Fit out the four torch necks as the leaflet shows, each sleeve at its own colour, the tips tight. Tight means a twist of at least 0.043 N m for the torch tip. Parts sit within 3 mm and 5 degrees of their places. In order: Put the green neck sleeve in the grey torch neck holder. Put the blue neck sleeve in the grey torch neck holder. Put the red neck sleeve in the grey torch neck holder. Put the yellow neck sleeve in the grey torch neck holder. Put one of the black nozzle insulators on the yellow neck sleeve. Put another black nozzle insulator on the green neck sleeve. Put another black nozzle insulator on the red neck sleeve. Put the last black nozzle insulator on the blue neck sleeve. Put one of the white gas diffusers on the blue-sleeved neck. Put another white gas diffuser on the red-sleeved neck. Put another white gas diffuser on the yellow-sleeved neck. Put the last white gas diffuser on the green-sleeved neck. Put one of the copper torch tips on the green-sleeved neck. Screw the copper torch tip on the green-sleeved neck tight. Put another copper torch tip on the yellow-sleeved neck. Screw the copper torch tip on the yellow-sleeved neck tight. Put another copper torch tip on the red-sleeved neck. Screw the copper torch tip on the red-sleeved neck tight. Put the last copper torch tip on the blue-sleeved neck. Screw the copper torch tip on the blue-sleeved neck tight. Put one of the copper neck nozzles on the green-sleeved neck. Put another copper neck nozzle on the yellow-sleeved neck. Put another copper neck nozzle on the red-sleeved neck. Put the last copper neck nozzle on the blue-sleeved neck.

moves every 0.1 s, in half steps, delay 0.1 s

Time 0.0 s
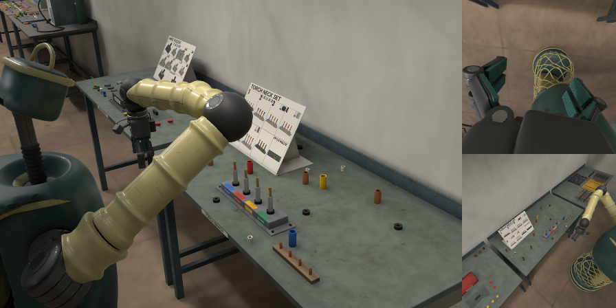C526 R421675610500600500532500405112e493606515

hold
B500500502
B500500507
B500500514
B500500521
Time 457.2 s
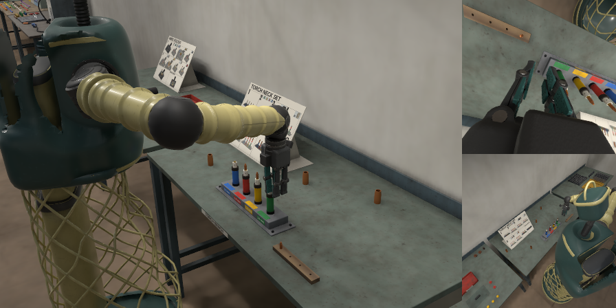C526 R526696589500600500441500581026e466599493

R502520452500462500500
R502522452498464501500
R502522454498464501500
R501526457500464500500
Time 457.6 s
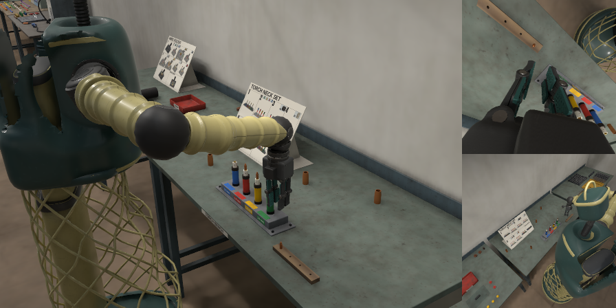C526 R526701578499600500421500561026e459602489

R500530460499464498500
R500536466499464498500
R500540472500464500500
R501542480500464500500
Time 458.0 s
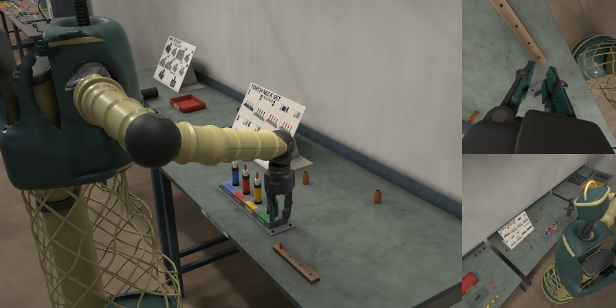C526 R527709569500600500407500536026e454605486

R500542487500466500500
R500540494500472500500
R499534498499476498500
R500528500499478498500
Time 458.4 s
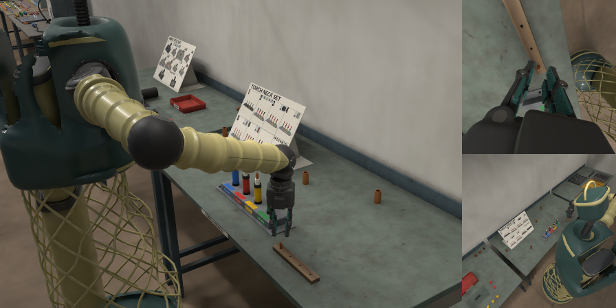C526 R527718567500600500401499513026e455607486

R500522500500482500500
R498518501500490500500
R499514503500496500500
R501512502
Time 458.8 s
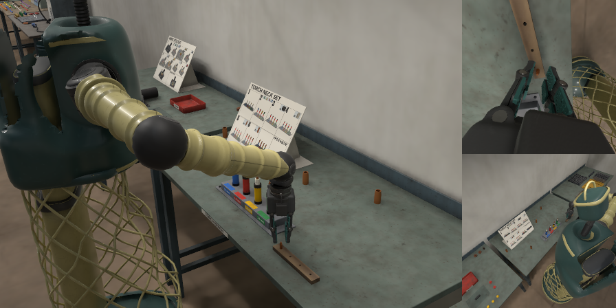C526 R527723566500600500400500502026e458607487

R500510500
R498506501
hold
hold
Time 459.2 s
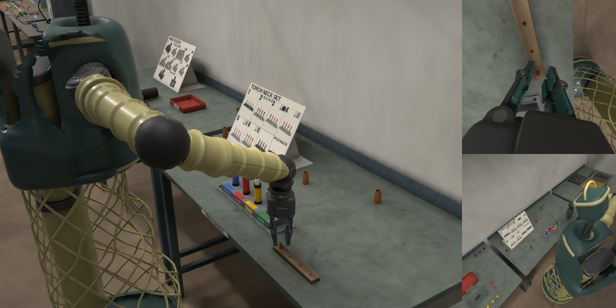C526 R527725566500600500400500501026e459608488

hold
hold
hold
R501498502
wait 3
R498502501
R498506501
R499506503
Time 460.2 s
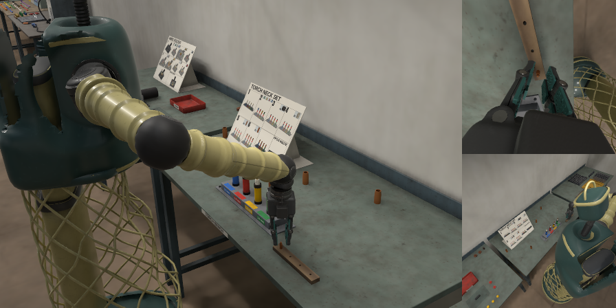C526 R527725567500600500400500501026e459608488

hold
R499500503
hold
hold
hold
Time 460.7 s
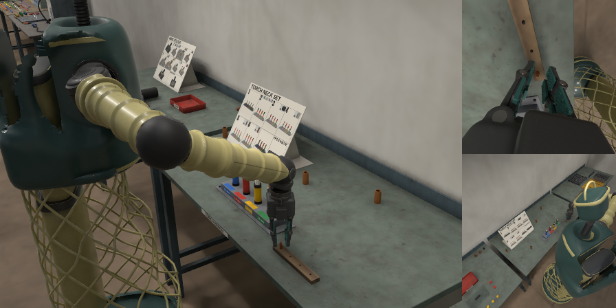C526 R527726567500600500400500501026e459608488

R500506500
R500512500500500500503
R501516502
R501518502500500500497
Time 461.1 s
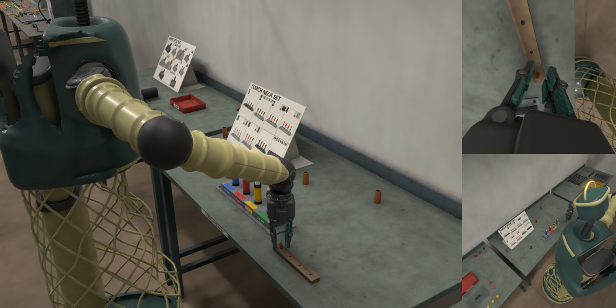C526 R527728567500600500400500501029e460608488

R498518501
R498514501
R500512500499500498500
R500510500
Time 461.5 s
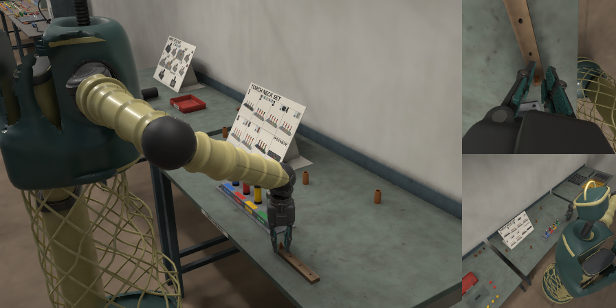C526 R527732567500600500400500501023e462609490

R501506502
R501504502
hold
R498500501
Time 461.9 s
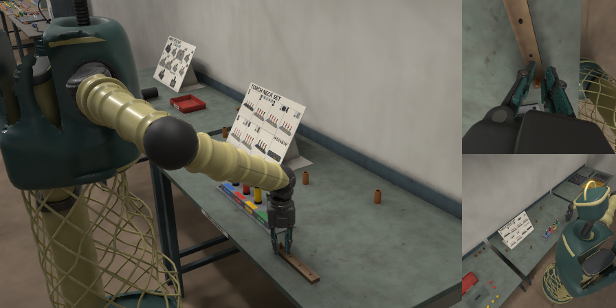C526 R527734567500600500400500501023e463609490

hold
hold
R499500503500500500495
R497500503500500500477
hold
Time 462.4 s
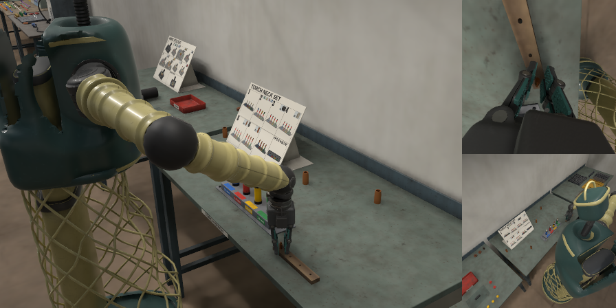C526 R527734567500600500400500501012e463609490

hold
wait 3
R500496500
R500490500
R498486501
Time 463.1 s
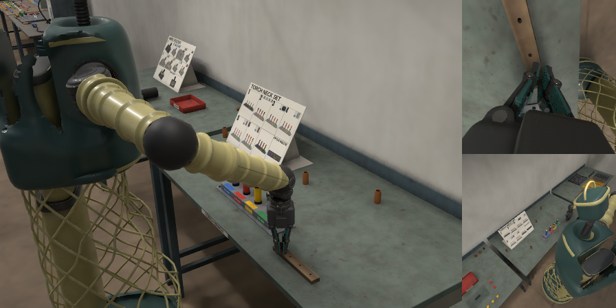C526 R527733567500600500400500501008e463609490

R499482503
R501478502
R500474500
R499470503
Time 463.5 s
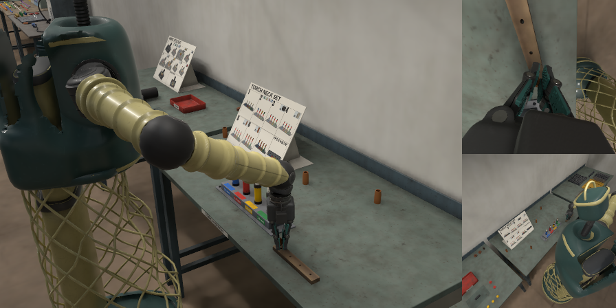C526 R527729567500600500400500501008e461608489

R498466507
R500462513500498500500
R501460519498494501500
R502460527498482501500
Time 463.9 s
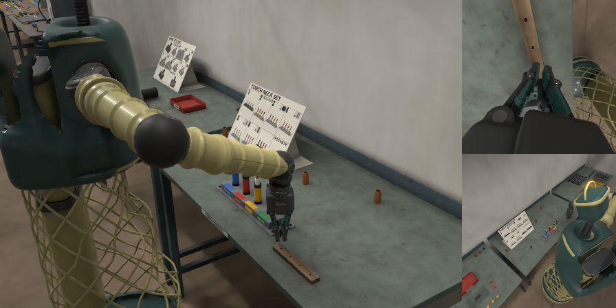C526 R527722568500600500400500500008e459607488

R499460532501470502500
R500458534501466502500
R501458536500464500500
R501460536500464500500e508500505
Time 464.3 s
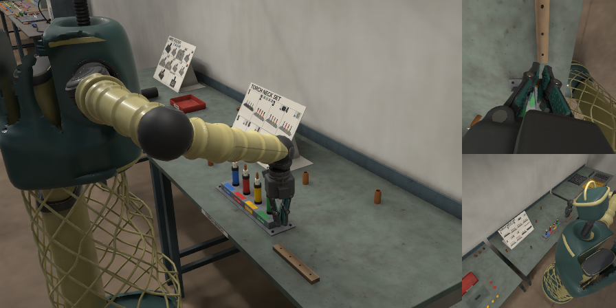C526 R527712575500600500402500478008e461603489

R501460536500464500500
R500460534500464500500
R502458535500464500500
R501460536501464502500
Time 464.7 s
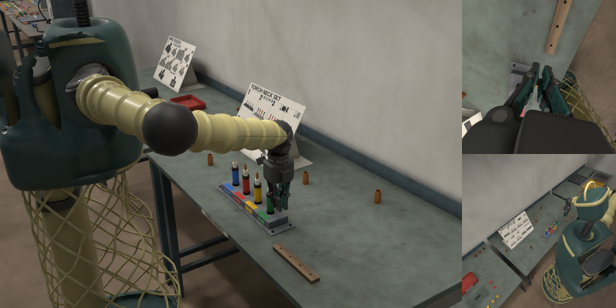C526 R527703583500600500413500452008e463601491

R499462539501464502500
R496464542500464500500
R494466543500464500500
R489472545500464500500
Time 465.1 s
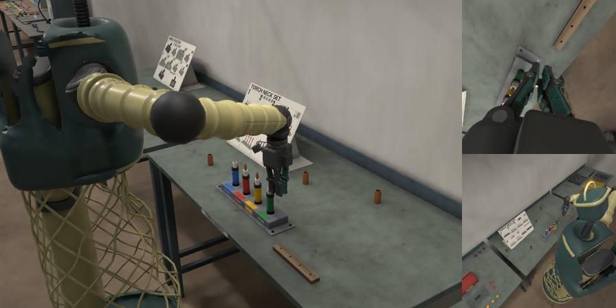C526 R527695591500600500430500429008e467596495

R486476548500464500500e525490521
R486482548500464500500
R484488549500464500500
R482494549500464500500
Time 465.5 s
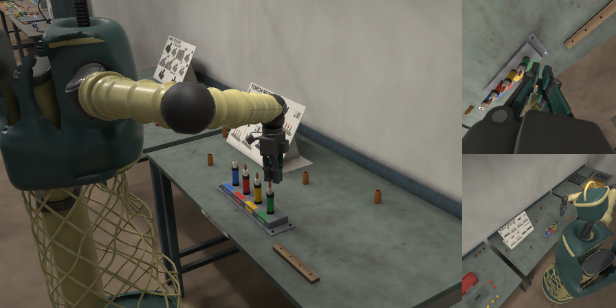C526 R524691601500600500452500412008e473593499

R480496550500464500500
R480498550501464502500
R478498549501464502500
R478500549502464499500
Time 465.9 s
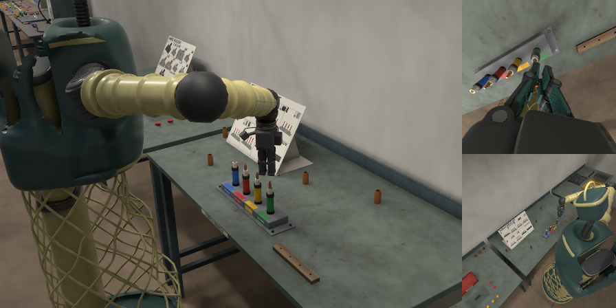C526 R519690612500600499478499402008e480590506

R479500548502464499500e530498529
R479498548500464500500
R480500550500464500500
R478500551500464500500
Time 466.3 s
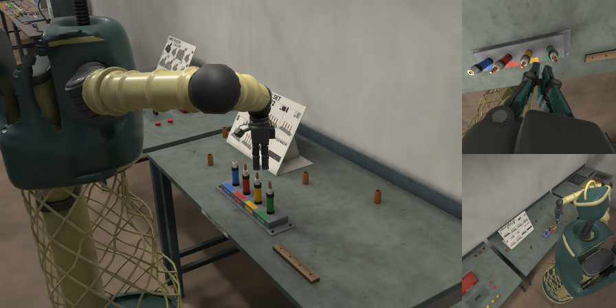C526 R515690623500600499506499400008e487588514

R478498549501464502500
R478500549501464502500
R479500548502464499500
R479500548502464499500e530500540
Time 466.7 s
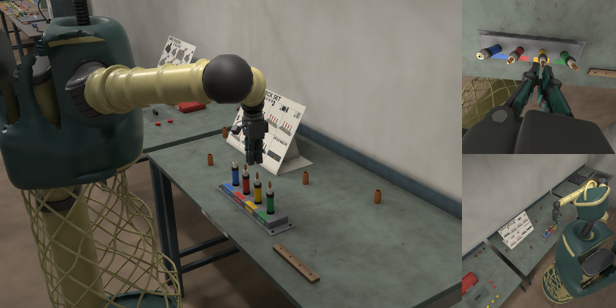C526 R510690634499600499534500406008e494586523

R479500548500464500500
R478500551500464500500
R478500549500464500500
R478498549500464500500
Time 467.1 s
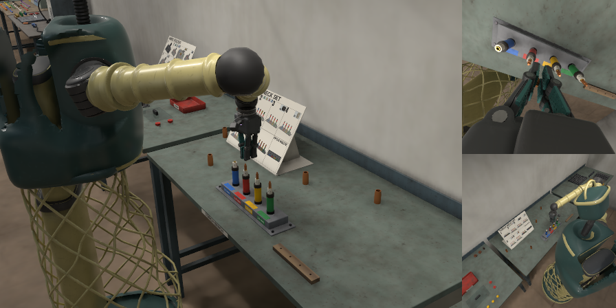C526 R505690645500600499559500419008e501585533

R478498549503464501500e523502545
R478500549503464501500
R479500546500466500500
R479500548500470500500
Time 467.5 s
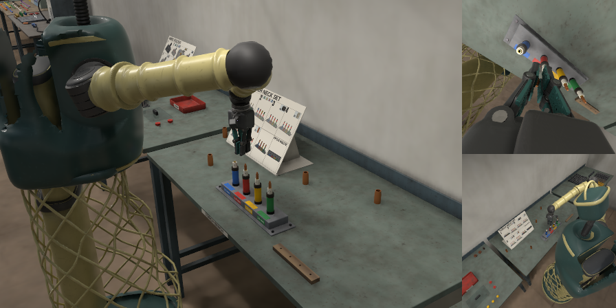C526 R500690655500600500579500439008e507584544

R479500546500476500500
R487498528500486500500
R495498508
hold
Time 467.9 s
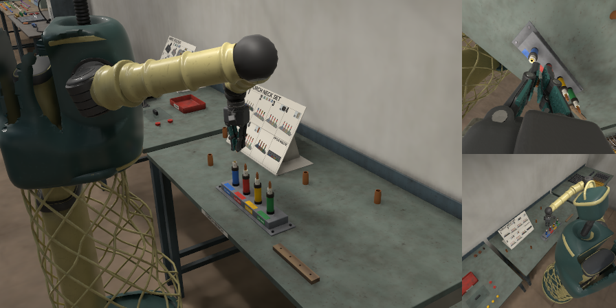C526 R497690663500600499587500451008e511583554

hold
R501500502
hold
R501500502
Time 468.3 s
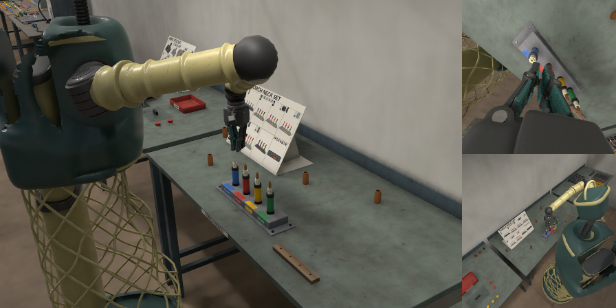C526 R497690663500600500587500451008e511583554

hold
hold
R501500502
hold
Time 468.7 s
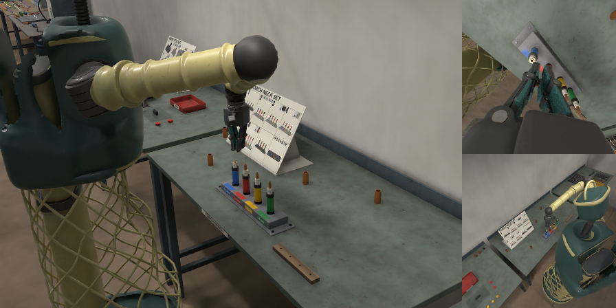C526 R497690663500600500587500451008e511583554

hold
R491506516
R485514529e514514533
R488520530
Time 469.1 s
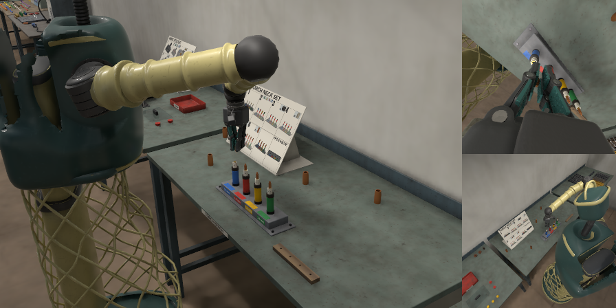C526 R496691665500600500587500451008e512583556

R492524520
R495524508
R497522503
R501518502
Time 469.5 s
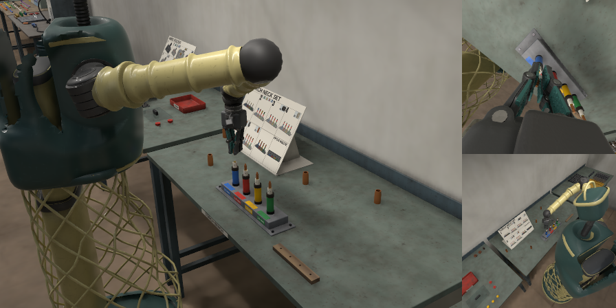C526 R494696669500600499587500451008e515587562

R501514502
R498512501
R497510499
R499508498
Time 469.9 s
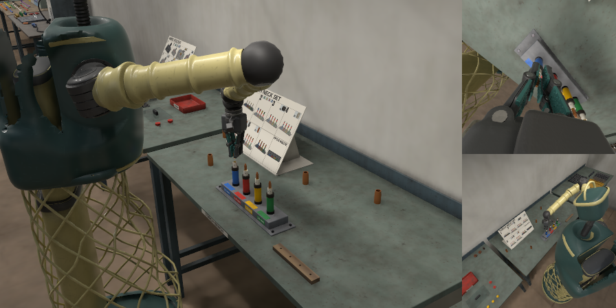C526 R494700669500600500587500451008e515589563

R500506500
R501504502
R498504501
R498502501
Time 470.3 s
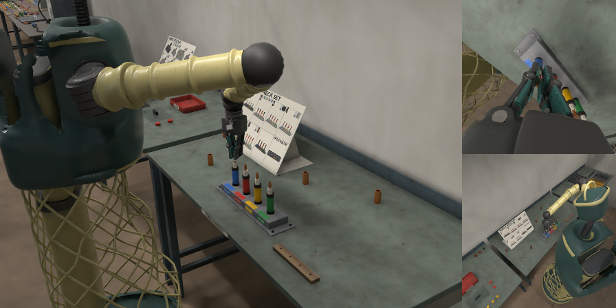C526 R495701669500600500587500451008e516590564

hold
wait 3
R499498498
hold
hold
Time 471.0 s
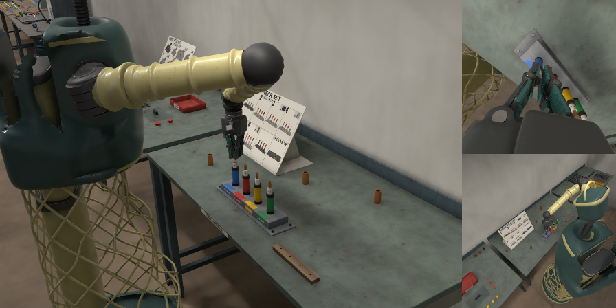C526 R494701669500600500587500451008e516590563

hold
R500502500
R499502498
R499502498
hold
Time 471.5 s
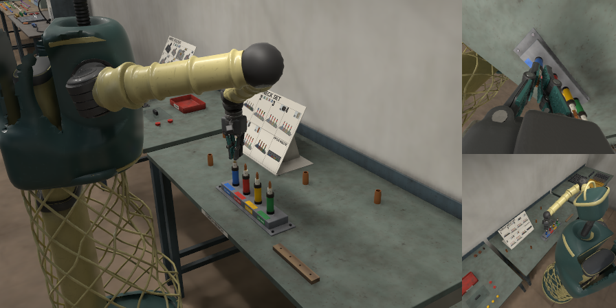C526 R494701668500600500587500451008e516590563

R498502501
hold
R500502500
hold
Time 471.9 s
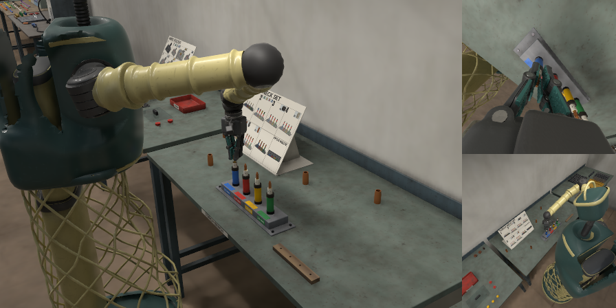C526 R494702668500600500587500451008e516590563

hold
R499502503
hold
hold
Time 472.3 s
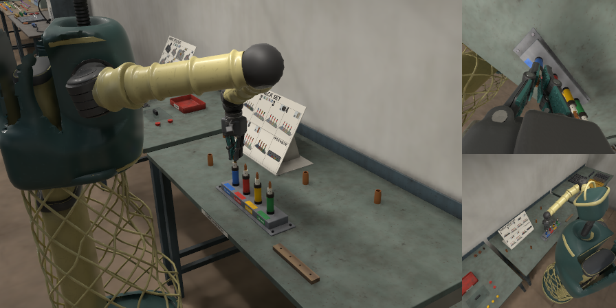C526 R494702668500600500587500451008e516590563

R500500500
hold
hold
R500502500
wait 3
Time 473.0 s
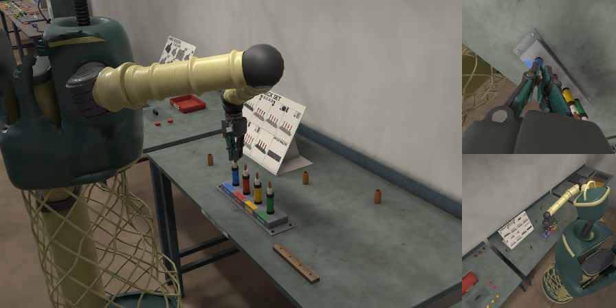C526 R494703668500600500587500451009e516591563

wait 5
R500500500500502500500
R500500500500504500500
R500500500500510500500
R500502500500516500500
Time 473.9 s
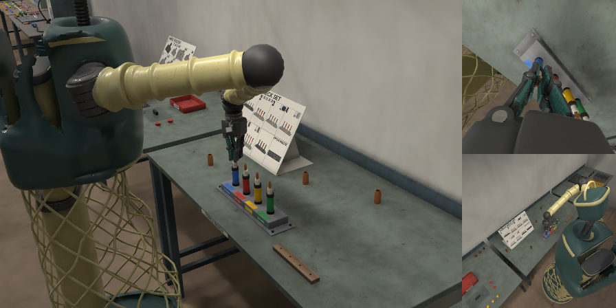C526 R494703668500600500586500449008e516591563

R501502497500526500500
R501502497500534500500
R501502497500536500500
R501502497500538500500
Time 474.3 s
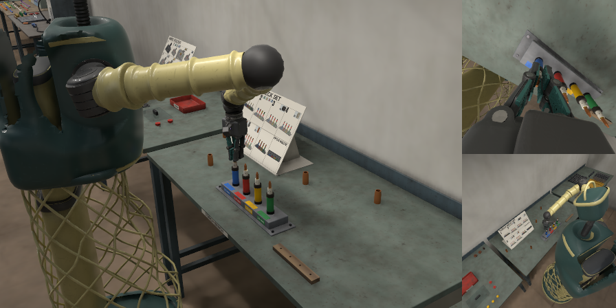C526 R495703668500600500573500432008e516591563

R501502497500538500500e500510494
R501502497500536500500
R501502497500536500500
R501502497500538500500
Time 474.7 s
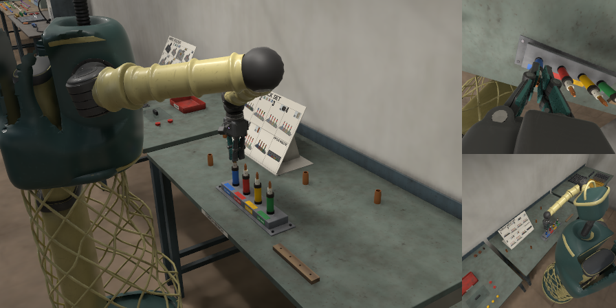C526 R495703667500600500551500414008e516592561

R501502497500538500500
R500502496500536500500e500510494
R500502496498536501500
R500502496498538501500
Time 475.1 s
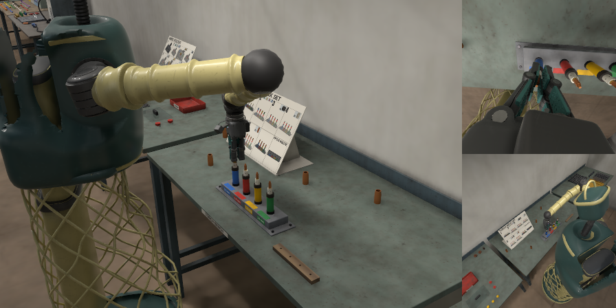C526 R495703667500600500524500403008e515593560

R500502496499538498500
R500502496499536498500
R500502496500536500500e497510492
R499502496500538500500
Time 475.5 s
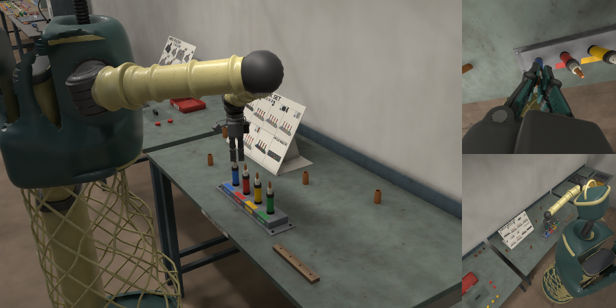C526 R495703666500600500496500400008e515594559

R499502496500538500500
R499502496500536500500
R499502496498536501500
R499502496498536501500e500510494
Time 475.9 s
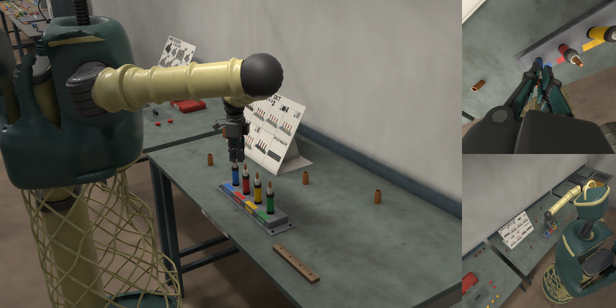C526 R495703665500600500468500405008e515595558

R499502496500536500500
R498502494500538500500
R496502495498538501500
R497502497498536501500
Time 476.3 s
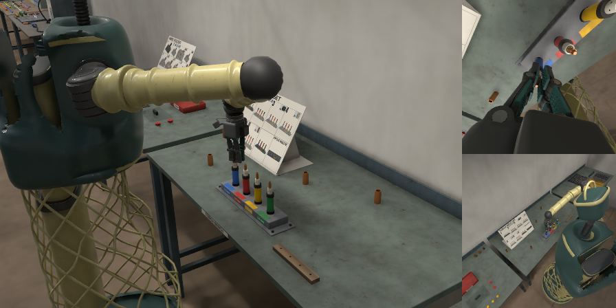C526 R495703665500600501442500419008e514597556

R497502497500536500500
R497502497500538500500e500512494
R497502497498538501500
R497502497498536501500
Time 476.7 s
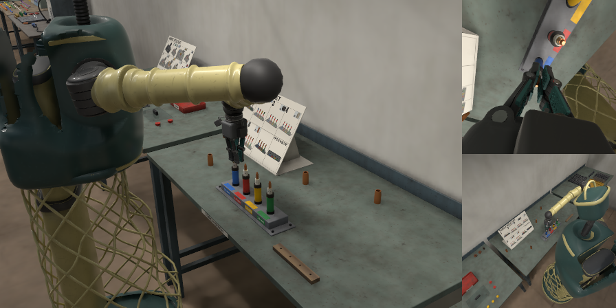C526 R494703664500600500421500438008e514598555

R497502497500536500500
R497502497500536500500
R497502497498536501500
R495502498498538501500e499512496
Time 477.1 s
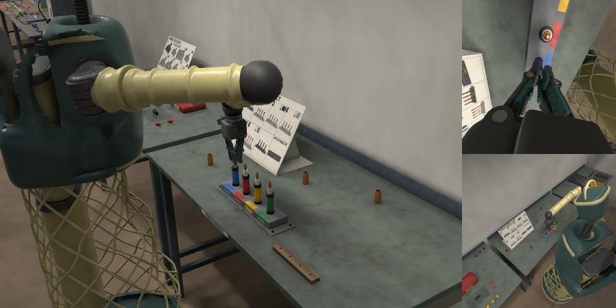C526 R494703664500600501407500462008e514599554

R495502498498538501500
R495502498500536500500
R495502498499536498500
R495502498498536501500
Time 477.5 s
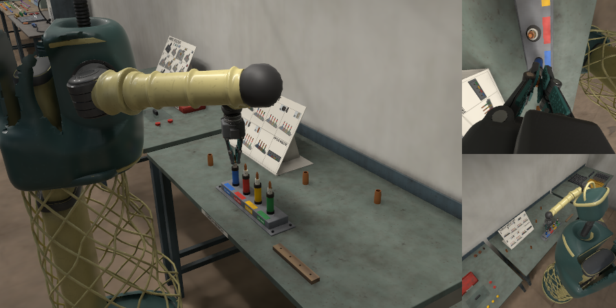C526 R493703664500600501400500490008e514600554

R495502498498536501500e501512497
R496502500498538501500
R496502500500538500500
R496502500500536500500
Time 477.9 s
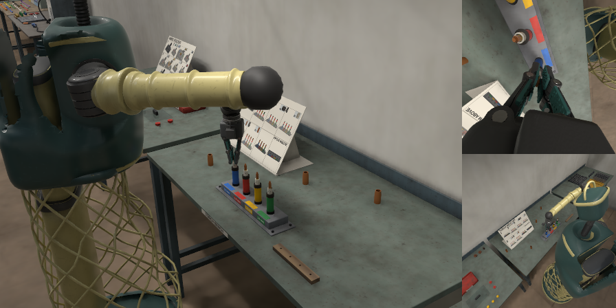C526 R492703664500600500402500519008e514602553

R496502500498536501500
R496502500498538501500
R496502500500538500500
R496502500500534500500e501514497
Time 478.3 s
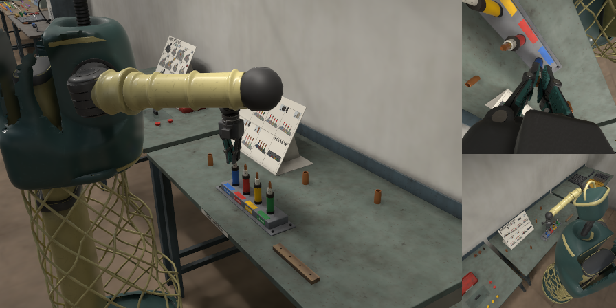C526 R491703664500600500411500546008e514603553

R496502500498520501500
hold
hold
hold
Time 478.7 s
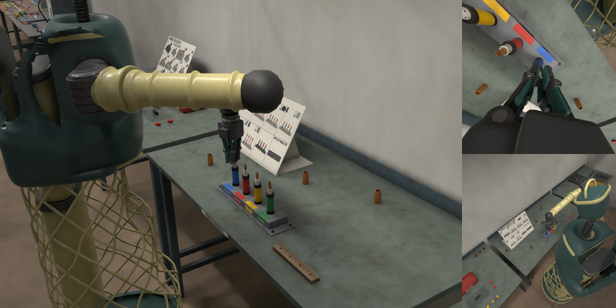C526 R491703664501600500418500557008e514604553

R497502499501508502500
R497502499501518502500
R496502501498526501500
R496502501498532501500
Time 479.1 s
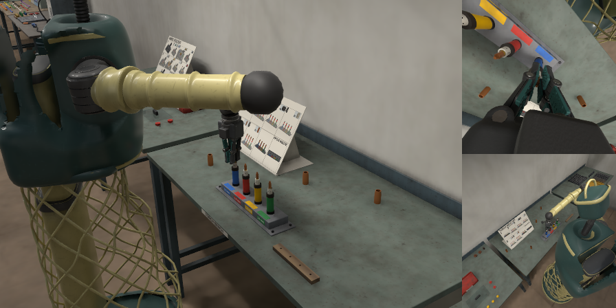C526 R491703664500600501423500564008e514605553

R496502501500536500500
R496502501500536500500
R497502503498536501500e500514500
R497502503498538501500
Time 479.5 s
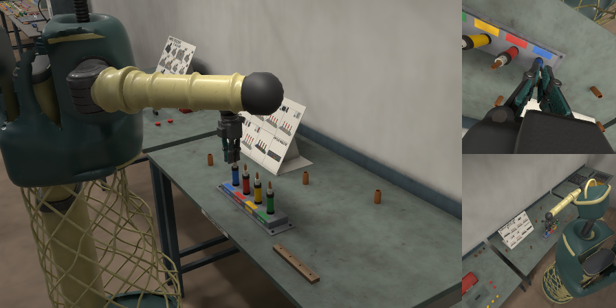C526 R490703665500600500444500583008e514606553

R497502503500538500500
R497502503500536500500
R497502503500536500500
R497502503501536502500e501514497
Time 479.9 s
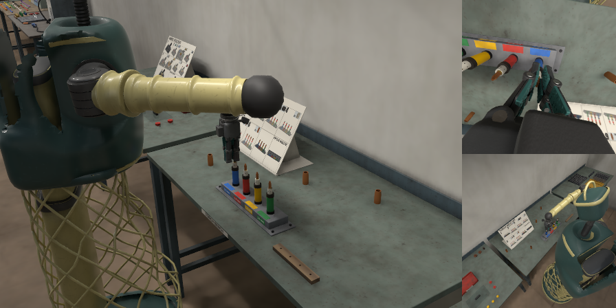C526 R490703666500600500469500595008e515608554

R497502503501536502500
R499502503500536500500
R499502503500536500500
R500502504500538500500
